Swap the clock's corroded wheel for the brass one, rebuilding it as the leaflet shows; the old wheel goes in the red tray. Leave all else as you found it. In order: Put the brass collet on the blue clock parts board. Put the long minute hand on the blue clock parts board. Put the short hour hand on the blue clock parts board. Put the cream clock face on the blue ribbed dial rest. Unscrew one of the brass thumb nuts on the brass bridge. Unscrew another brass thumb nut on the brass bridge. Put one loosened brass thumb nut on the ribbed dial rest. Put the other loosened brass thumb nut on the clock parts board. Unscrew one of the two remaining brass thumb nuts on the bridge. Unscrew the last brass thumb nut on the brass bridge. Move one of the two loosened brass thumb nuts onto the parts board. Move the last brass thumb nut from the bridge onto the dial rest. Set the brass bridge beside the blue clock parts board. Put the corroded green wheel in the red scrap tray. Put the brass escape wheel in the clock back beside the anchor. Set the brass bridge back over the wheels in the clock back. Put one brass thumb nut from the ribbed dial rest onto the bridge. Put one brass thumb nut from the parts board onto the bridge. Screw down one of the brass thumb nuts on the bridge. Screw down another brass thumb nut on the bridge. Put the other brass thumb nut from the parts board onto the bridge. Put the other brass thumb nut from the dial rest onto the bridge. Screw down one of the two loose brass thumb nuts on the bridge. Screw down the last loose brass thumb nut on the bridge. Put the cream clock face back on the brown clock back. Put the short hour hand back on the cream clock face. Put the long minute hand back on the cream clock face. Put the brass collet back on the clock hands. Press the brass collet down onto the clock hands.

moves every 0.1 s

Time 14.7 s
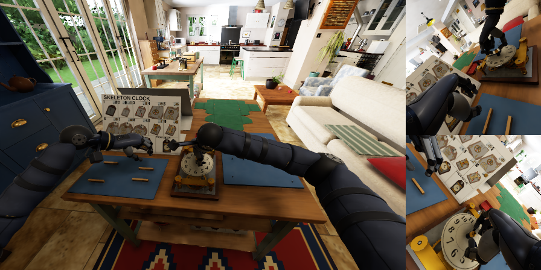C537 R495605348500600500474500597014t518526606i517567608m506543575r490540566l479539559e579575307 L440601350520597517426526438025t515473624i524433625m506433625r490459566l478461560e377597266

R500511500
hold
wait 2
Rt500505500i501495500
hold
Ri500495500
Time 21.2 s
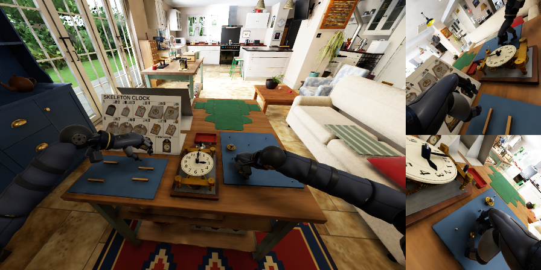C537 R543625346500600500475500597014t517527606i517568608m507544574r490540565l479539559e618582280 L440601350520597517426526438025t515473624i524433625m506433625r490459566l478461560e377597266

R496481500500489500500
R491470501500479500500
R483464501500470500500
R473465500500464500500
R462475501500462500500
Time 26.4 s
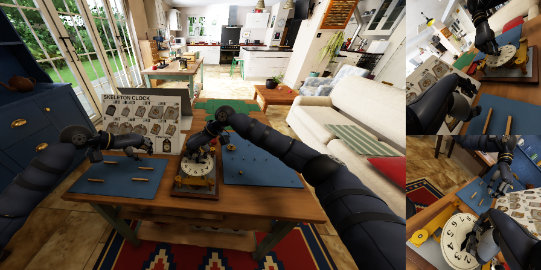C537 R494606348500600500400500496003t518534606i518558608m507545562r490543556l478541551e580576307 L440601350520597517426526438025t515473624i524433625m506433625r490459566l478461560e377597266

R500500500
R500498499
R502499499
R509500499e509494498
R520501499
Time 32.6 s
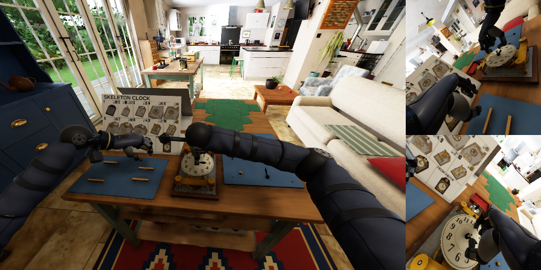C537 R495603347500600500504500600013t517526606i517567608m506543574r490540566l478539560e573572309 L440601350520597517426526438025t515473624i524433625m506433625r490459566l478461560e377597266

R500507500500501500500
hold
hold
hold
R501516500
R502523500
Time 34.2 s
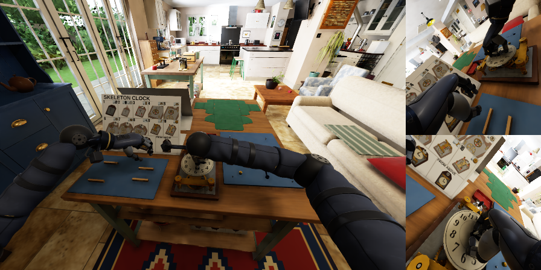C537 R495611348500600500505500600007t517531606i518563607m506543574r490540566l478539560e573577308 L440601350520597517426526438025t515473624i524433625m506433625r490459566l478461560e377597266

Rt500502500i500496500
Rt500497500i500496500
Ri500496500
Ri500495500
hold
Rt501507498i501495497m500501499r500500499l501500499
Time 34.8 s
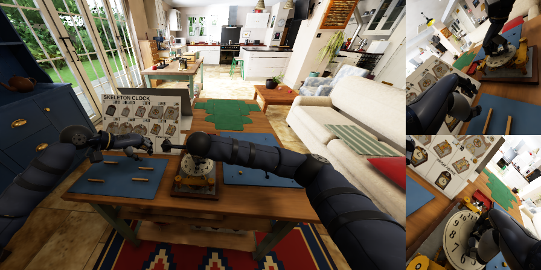C537 R495610348500600501505499600008t517528606i518560608m506543574r490540566l478539560e573577308 L440601350520597517426526438025t515473624i524433625m506433625r490459566l478461560e377597266

Rt502514495i502489494m500500497r500500497l501500497
R500507498t502518492i503485491
R500505499m500500497r500500497l501500497
R500504499t502516492i503484491m500500497r500500497
R499502499i503483490m500500497r500500497l500500498
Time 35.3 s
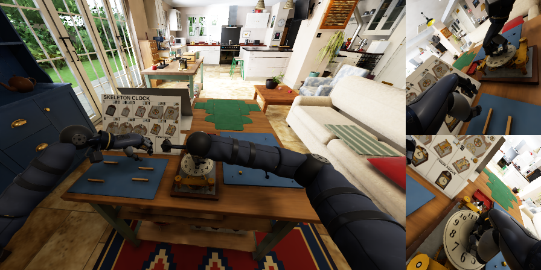C537 R495610347500600500504500600002t518534606i519559608m506543569r490540562l479540556e573576308 L440601350520597517426526438025t515473624i524433625m506433625r490459566l478461560e377597266

R499501499i503483489m500500497r500500497l500500498
R500501499t502515491m501500497r500500497l500500498
hold
R499506500m500500497r500501498l500501498
hold
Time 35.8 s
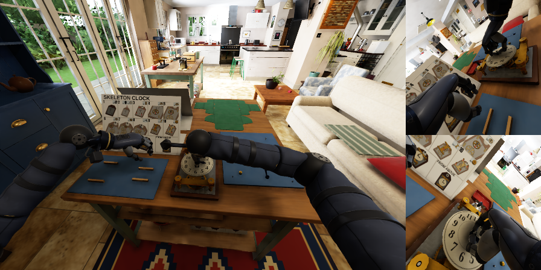C537 R495609347500600500504500600001t519534606i518559608m507543565r491540558l479540553e573576309 L440601350520597517426526438025t515473624i524433625m506433625r490459566l478461560e377597266

hold
R499501500t500514491i504483488m500501499r499501499l500501499
R499496500
R499492499
R501491499m500501500r500502499
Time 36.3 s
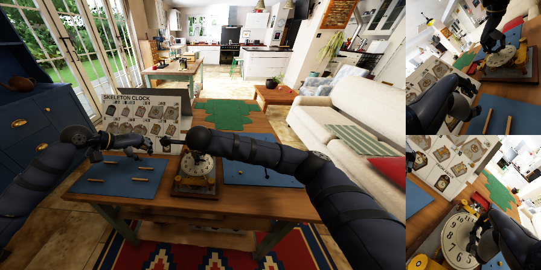C537 R495605347500600500505500600002t519534606i518559608m506544563r490541556l478541551e572574309 L440601350520597517426526438025t515473624i524433625m506433625r490459566l478461560e377597266

R508494499e508490500
R518499500
R533503500
R546505499
R553507499 L501507500
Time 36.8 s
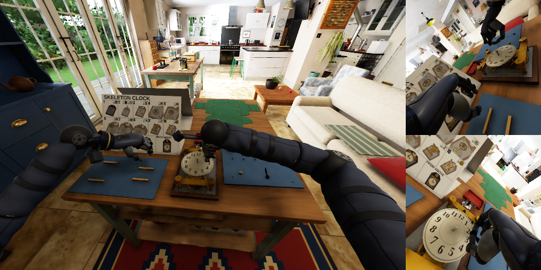C537 R505600347500600500504500600002t519534606i518558608m506545563r490543556l478541551e585572306 L440601350520597517426526438025t515473624i524433625m506433625r490459566l478461560e377597266

R554508499e548499478
R553508499
R552508499
R551514498
R550522499
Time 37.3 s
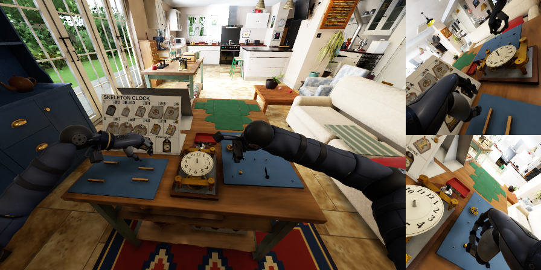C537 R536602346500600500504500600002t519534606i518558608m506545563r490543556l478541551e609573292 L440601350520596517426526438025t515473624i524433625m506433625r490459566l478461560e377597266

R544533499
R536543499
R525549500e518511476
R516549500t499514492i504483488
R510542500
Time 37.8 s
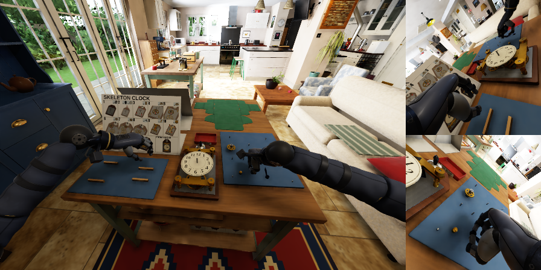C537 R553620346500600500504500600003t519534606i518558608m506545563r490543556l478541551e620578278 L440601350520597517426526438025t515473624i524433625m506433625r490459566l478461560e377597266

R506532499
R503521500
R501515500
hold
hold
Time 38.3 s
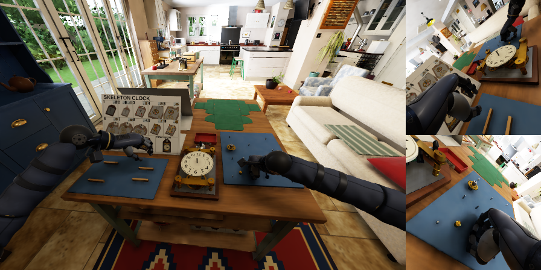C537 R555627346500600500504500600003t518534606i518558608m506545563r490543556l478541551e621581276 L440601350520597517426526438025t515473624i524433625m506433625r490459566l478461560e377597267

Rt499511494i503487491
Rt500504498i501495497
Rt500499500i500501500
Rt500497500i500502500
Rt500496501i499504500
Rt500495501i499505500
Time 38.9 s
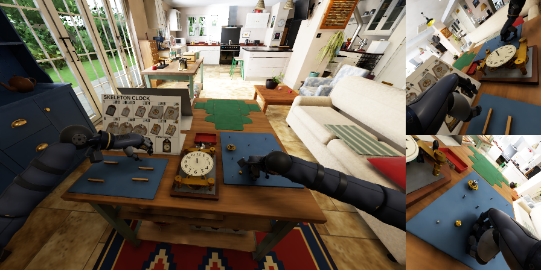C537 R555627346500600500504500600006t518531606i518560607m506545563r490543556l478541551e621581276 L440601350520597517426526438025t515473624i524433625m506433625r490459566l478461560e377597267

Rt499494500i499508500m500499505r500498504l500500503
Rt499494500i499508501m500498507r500499504l500499503
Rt499496500i499506501m500499507r500498507l501498506
Ri499504501m500500506
Rt500502500i500499500r500499505l501499504
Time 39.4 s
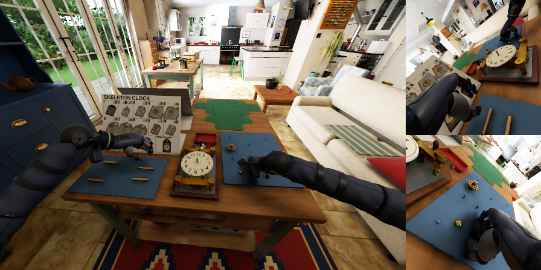C537 R555627346500600500504500600017t517524606i517569607m506543572r490540563l479539557e621581276 L440601350520597517426526438025t515473624i524433625m506433625r490459566l478461560e377597267

Rt500509498i501492498m500501500r500500501l500500501
Rt501515495i502486494m500500497r500501498l500501498
Rt502515494i503486493r500500497l501500497
Rt500494502i499506503m500500502r500500502l500500502
Rt499491503i498509504m500500502r500500502l500499503
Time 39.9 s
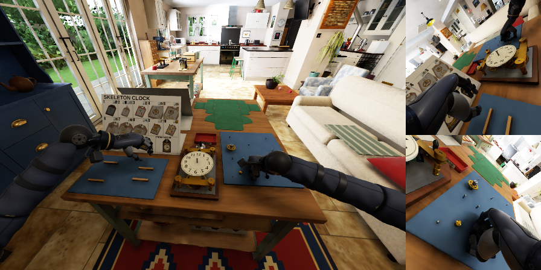C537 R555628346500600500504500600003t518534604i519560605m506543571r490540563l479539557e621581276 L440601350520597517426526438025t515473624i524433625m506433625r490459566l478461560e377597266

R499506500t499490503i498510504m500500502r500500502l500500502
R500503500t500497501i499505502m500500502r500500502l500500501
R500500500
R500496500i500499500
R500493500t500501500i500498499
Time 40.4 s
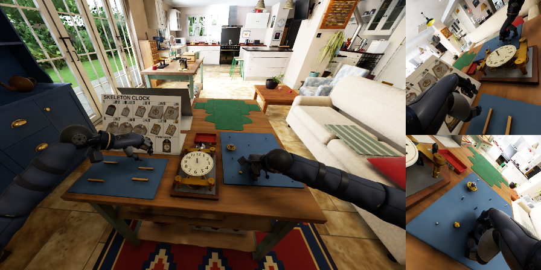C537 R555625346500600500504500600015t518526607i517569609m506544574r490540566l479539560e621580276 L440601350520597517426526438025t515473624i524433625m506433625r490459566l478461560e377597266

R500488500
R500485500
R500485499
R500486500
R500494500
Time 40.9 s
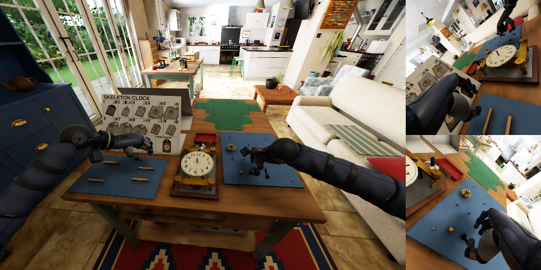C537 R555614346500600500505500600014t518527607i517568608m506544574r490540566l478539560e621576277 L440601350520597517426526438025t515473624i524433625m506433625r490459566l478461560e377597266

hold
hold
hold
Rt500499501i500501502m500500501
Rt500494508i500508510m499501511
Rt500481516i502523517m498510532
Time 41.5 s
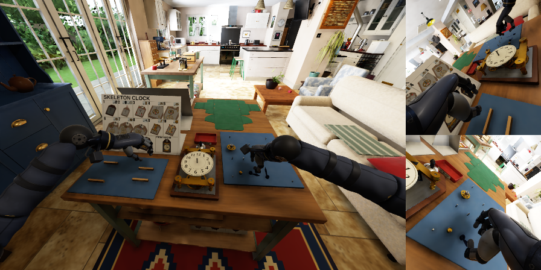C537 R555613346500600500504500600021t518523612i517574616m506543582r490540566l478539560e621576277 L440601350520597517426526438025t515473624i524433625m506433625r490459566l478461560e377597266

Rt500469515i502532513m499539546
Rt501472508i505526504m501559536
Rt498481500i506512499m502543516
Rt497491498i504503499m502524501
Ri502502499m500510499
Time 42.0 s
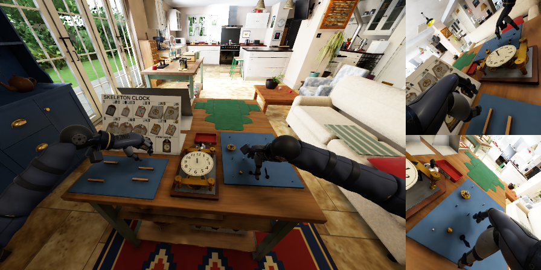C537 R555613346500600500504500600096t516489623i523603625m506602626r490540566l478539560e621576277 L440601350520597517426526438025t515473624i524433625m506433625r490459566l478461560e377597266

hold
hold
hold
R490503498504490503500t500513502i500494500m500491500e505497494 L508506502501506498500t500502500i500499500m500498500
R480499495508479506500t500516502i500491500m500488500e509497488 L518506504501512496500
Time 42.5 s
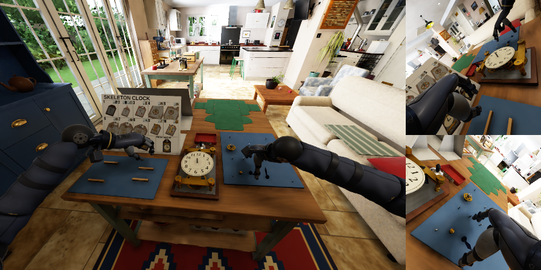C537 R553612346499600502499498600096t515491624i523600626m506604625r490540566l479539560e622576276 L441601350522596517424527441026t515474624i524432625m506433625r490459566l478461560e378597267

R474497493510472507500t500514500i500491499m500488500e511498485 L525506506502516494500i500499500
R472497493511469508500t500509499i500492499m500488500 L528506507503519493500
R470496493512468509500t500510500i500489500m500488500 L530506508503520492500
R469496492512467509500t500514500i500488500m500488500 L531506508503520492500
R470496493511467509500t500512500i500488500m500488500 L531507507503521492500
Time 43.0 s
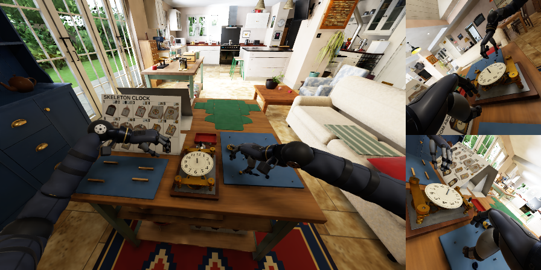C537 R535606342477596517444473578050t515515625i523580625m506581625r490540566l479539560e626575270 L459600354540591509413541474029t515475624i524432625m506431625r490459566l478461560e389604280

R471496494511468509500t500510500i500488500m500488500 L530509506503521493500
R472498495512469509500t500509500i500489500m500488500 L527512505502518493500
R473502497511470508500t500502499i500498499m500498499r500500499 L525516503502514494500
R472508499510475507500t500499500i500498500m500498500r499500500e483525514 L522519501501509497500
R470514500508480507500t500501500i500499500m500498500r499500500e479533514 L519522499
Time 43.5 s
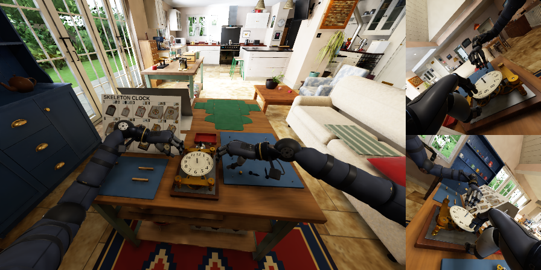C537 R519603341456588517419452534033t515522624i523570625m506570625r490540566l478539560e622580274 L473604355550587500413550499029t515475624i524432625m506431625r490459566l478461560e403607290

R474521501504488504500t501513498i500492499m500492499r500500498l500500498 L514521498
R481523502502495501500t500504500i500498500m500498500r501500500l501500500 L510519497
R489519502t500508498i500496499m500496499r500500499l501500499 L506514498
R495513501t499496501i500502501m500502501r500500501l500500501
hold
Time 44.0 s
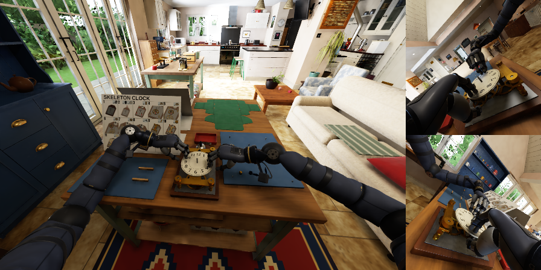C537 R512608341452586516418450527021t515529624i523566625m506565625r490540565l479539559e616588279 L477608354550587500413550498029t515475624i524432625m506431625r490459566l478461560e405609290

Rl500500501
hold
hold
R495508502 L506508498
R489508504 L512508497501500499500
R487508504499500500500 L513508496
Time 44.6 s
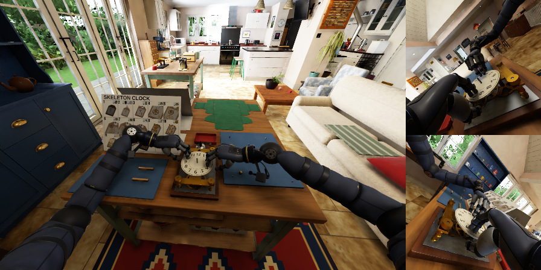C537 R510608342452586516418450527025t515527624i523567626m506567625r490540566l479539560e614589281 L479608354550587501413550499029t515475624i524432625m506431625r490459566l478461560e406610290

R488508503 L511508497
R491508503m501501500 L509508497
R493508502 L507507498
R496506501 L503505499
R498504500m500502501 L501503499
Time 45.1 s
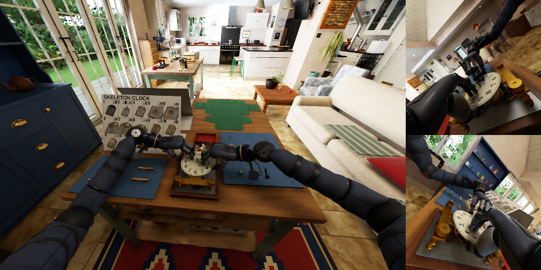C537 R506608343453587515418450527027t514524625i523567626m507567625r490540566l479539560e611589283 L483608353550586501414550499031t514477625i524432625m506431625r490459566l478461560e407611290

R499502500t501502500 L500502500t501497500
R499500500t501503500m499500500 L500500500
R499497500t501505499 L500497499t501495499
R500496499t500505499m500499500 L500496499t501495499
R501495500t500505499 L500494500
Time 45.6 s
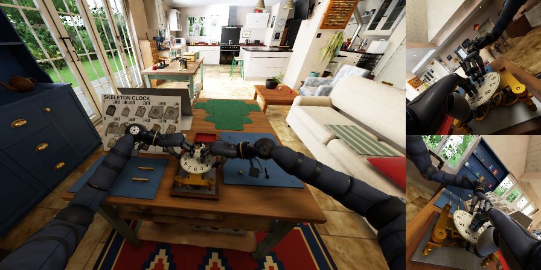C537 R506604344452587515418450527028t515524625i523567626m506568625r490540566l479539560e611587284 L483604353551586501414551499030t515476625i524432625m506431625r490459566l478461560e407610291

R500493500e502490503 L500492500t500496499
R500491500t500505499 L500491499
R500492500t500505499 L500491499
R500495500t500506499m500498499 L501494500
R500499500i501500499 L501498500
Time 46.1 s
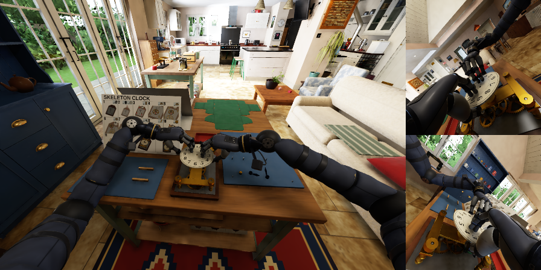C537 R506597344452586515418450527028t515525625i523567626m506569626r490540566l479539560e612583286 L483597353550586501414550499028t515475624i524432625m506431625r490459566l478461560e407607294

Lt501497500
Rt500506499m500497500
R499507499i500499500 L500507500
Rt500507499i499499500m500497499
Rt500511497i499496499m500495498r500500497l500500498
